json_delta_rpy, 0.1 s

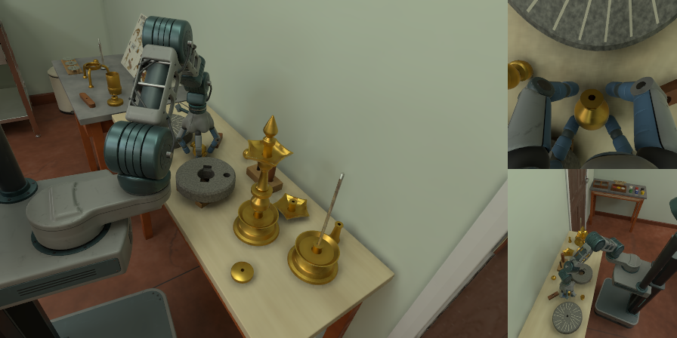R 455 365 29, 1 -1 -100, 96 -28 1, 63, tips 0 -41 158, 41 0 157, 0 41 158, -41 0 157. Base. Camera 178 -577 698, 38 70 -61, 90 -42 10

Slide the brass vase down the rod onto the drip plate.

{"arm": {"grip": 0.27, "thumb": {"thumb_x": 0.0, "thumb_y": 6.0, "thumb_z": 0.0}, "index": {"index_x": -6.0, "index_y": 0.0, "index_z": 0.0}, "middle": {"middle_x": 0.0, "middle_y": -6.0, "middle_z": 0.0}, "ring": {"ring_x": 6.0, "ring_y": 0.0, "ring_z": 0.0}}}
